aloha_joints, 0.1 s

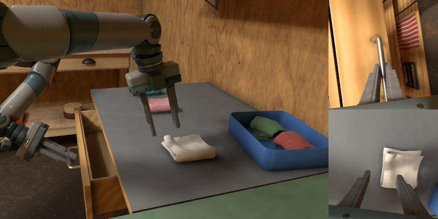R joints 102 33 -103 69 -87 76 -54, 802 -283 891, 24 0 -97, 97 0 24, 58. L joints 78 11 -128 124 -1 -93 39, 553 -29 687, 83 -24 -50, -51 -1 -86, 12. Torso joints 566. Base. Camera 566 -939 1203, 31 88 -35, 95 -32 3
[1.362, 0.189, -2.234, 2.160, -0.011, -1.621, 0.676, 0.09, 1.780, 0.578, -1.795, 1.209, -1.514, 1.332, -0.940, 0.45, 0.566, 0.000, 0.000, 0.000]

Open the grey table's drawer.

[1.327, 0.171, -2.242, 2.217, -0.027, -1.708, 0.672, 0.00, 1.780, 0.579, -1.796, 1.210, -1.515, 1.331, -0.939, 0.45, 0.567, 0.000, 0.000, 0.000]
